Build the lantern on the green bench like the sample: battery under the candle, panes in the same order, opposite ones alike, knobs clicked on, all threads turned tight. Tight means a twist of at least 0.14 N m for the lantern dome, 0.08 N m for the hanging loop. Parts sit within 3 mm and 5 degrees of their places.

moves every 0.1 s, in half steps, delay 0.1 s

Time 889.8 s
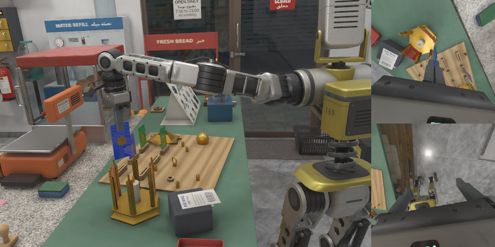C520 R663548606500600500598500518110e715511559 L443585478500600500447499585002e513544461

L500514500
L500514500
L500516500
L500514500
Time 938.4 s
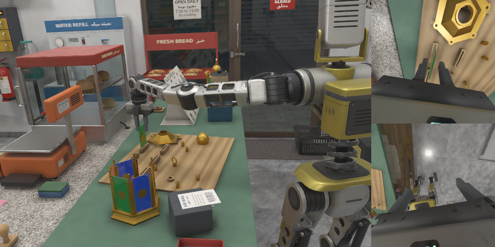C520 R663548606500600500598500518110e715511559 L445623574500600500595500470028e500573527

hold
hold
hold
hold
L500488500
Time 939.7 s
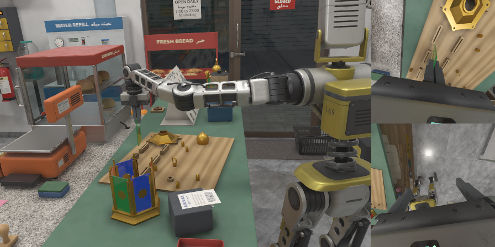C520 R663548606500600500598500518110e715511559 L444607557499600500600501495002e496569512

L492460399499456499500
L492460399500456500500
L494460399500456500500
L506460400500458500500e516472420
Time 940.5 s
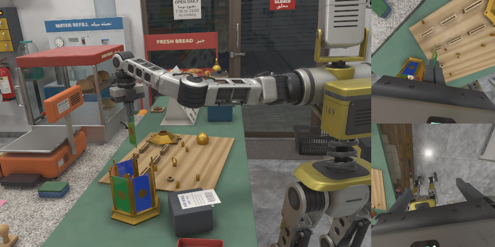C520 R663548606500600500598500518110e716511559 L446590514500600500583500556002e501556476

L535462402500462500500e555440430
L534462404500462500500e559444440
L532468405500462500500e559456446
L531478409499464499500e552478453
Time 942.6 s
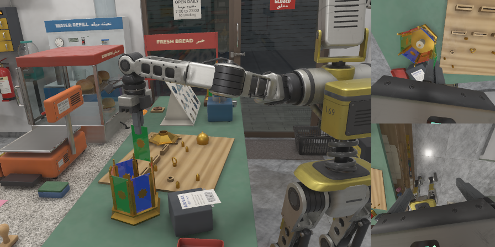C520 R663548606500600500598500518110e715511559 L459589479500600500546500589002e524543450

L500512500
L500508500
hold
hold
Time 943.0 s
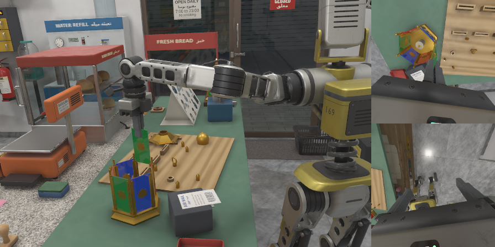C520 R663548606500600500598500518110e715511559 L458591479500600500546500589002e524544449

L500516500
L500534500
L500552500
L500564500
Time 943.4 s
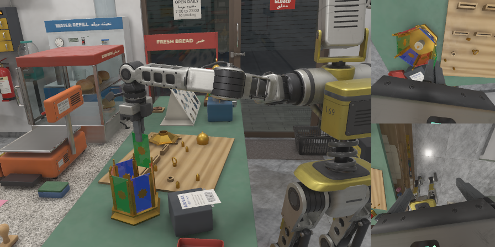C520 R663548606500600500598500518110e715511559 L458594479500600500546500589002e524545449

L500568500e499526493
L500568500e499528493
L500564500e500524494
L500556500
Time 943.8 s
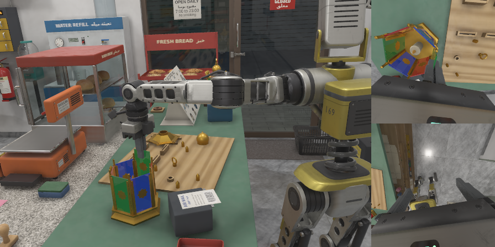C520 R663548606500600500598500518110e715511559 L459611479500600500546500589002e523550447

L500540500
L500522500
L500510500
hold
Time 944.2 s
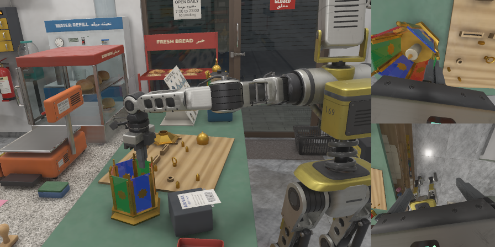C520 R663548606500600500598500518110e715511559 L459618479500600500546500589002e523553447

hold
hold
L500502500
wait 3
L500502500500500500514
hold
hold
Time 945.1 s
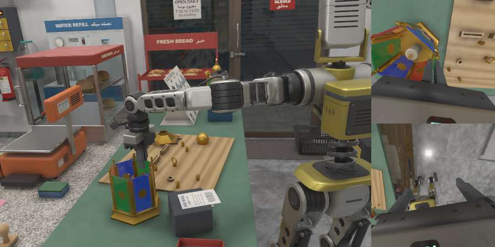C520 R663548606500600500598500518110e715511559 L459618479500600500546500589016e523553447

hold
L500492500
L500478500
L500460506500502500540
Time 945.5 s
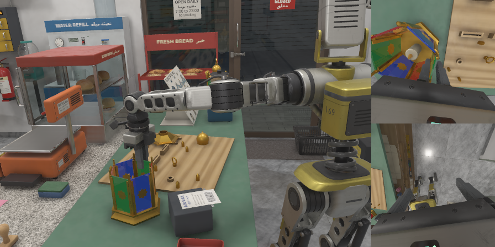C520 R663548606500600500598500518110e715511559 L459617479500600500546500589016e523553447

L502440523500504500540
L505436547500506500540
L507454575500508500512
L506480595500510500500e469498531
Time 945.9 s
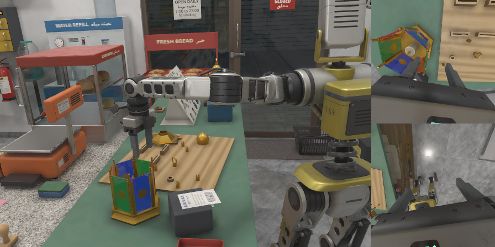C520 R663548606500600500598500518110e715511559 L459605486500600500549500587066e522548449

L507504608500512500500e459508541
L508516609500512500500e456512546
L508518612500512500500e454514553
L508518612500514500500e454518559
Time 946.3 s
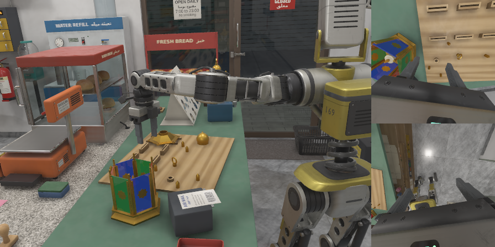C520 R663548606500600500598500518110e715511559 L461606509500600500557500582066e514549457

L508518612500514500500e453522567
L508518612501512499500e459528568
L508518609501512499500
L508518612501514501500
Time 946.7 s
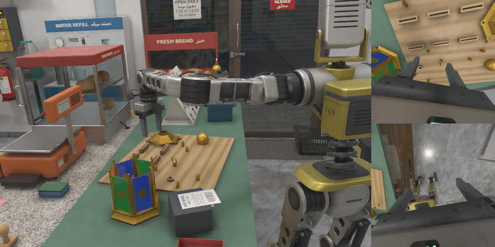C520 R663548606500600500598500518110e715511559 L462610534500600500565500576066e504554472

L508518612501514501500
L508518612500512500500
L508518612500512500500
L508518612501514501500
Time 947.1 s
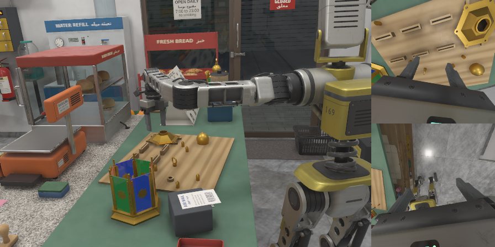C520 R663548606500600500598500518110e715511559 L464614558501600500572500570066e497563491

L509518611501514501500
L509518611501512501500
L508518612501512501500e522516616
L505518604500512500500
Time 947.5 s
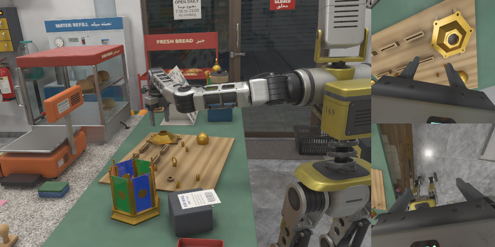C520 R663548606500600500598500518110e715511559 L466618583501600500578499562066e497572515

L505518585500510503500
L503522560500508503500
L499524528
L498520507
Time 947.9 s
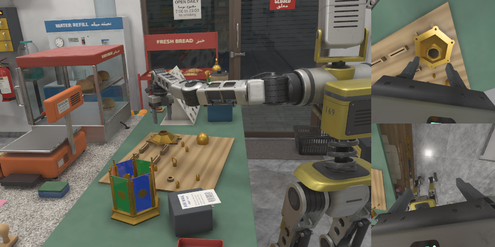C520 R663548606500600500598500518110e715511559 L467622599500600499582500557066e504573537

L497512500
hold
hold
hold
hold
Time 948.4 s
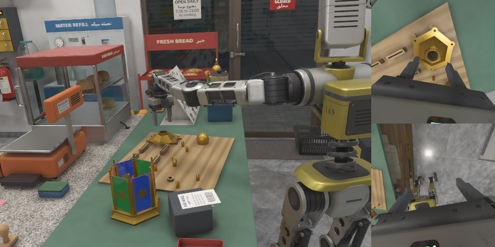C520 R663548606500600500598500518110e715511559 L467624599500600500582500557066e505574538

L499514499
L497528500
L497540500
L500544500
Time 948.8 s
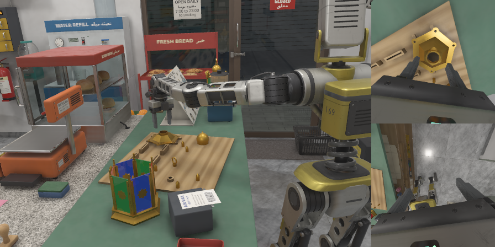C520 R663548606500600500598500518110e715511559 L466628599500600500582500557066e505575538

L500542500
L500532500
L500518500
hold
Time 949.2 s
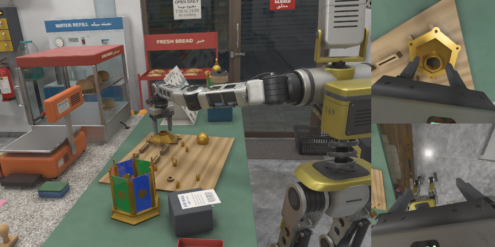C520 R663548606500600500598500518110e715511559 L466637599500600500582500557066e506578539

hold
L500500500500500500464
hold
hold
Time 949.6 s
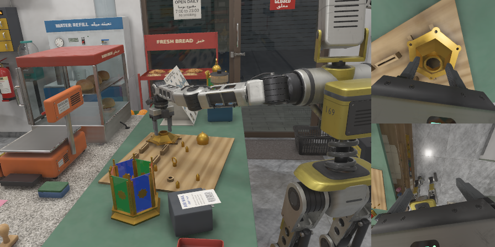C520 R663548606500600500598500518110e715511559 L466637599500600500582500557049e506578539

hold
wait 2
L499482499
L499464493
L497452467500496500500
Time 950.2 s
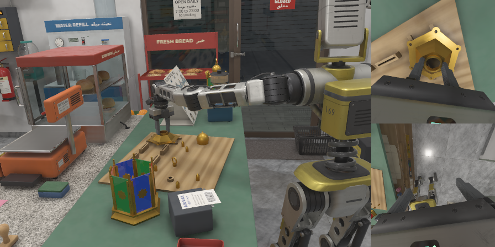C520 R663548606500600500598500518110e715511559 L466636599500600500582500557043e506578539

L496450436500494500500
L491454408501492499500
L490458395501492499500
L491458389499490499500
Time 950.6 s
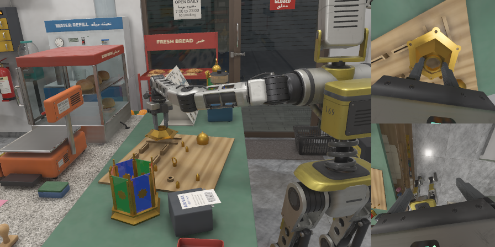C520 R663548606500600500598500518110e715511559 L465626587499600500580500560043e499575523

L491458389499490499500
L491458389500490500500
L489460388500490500500
L492460388500490497500
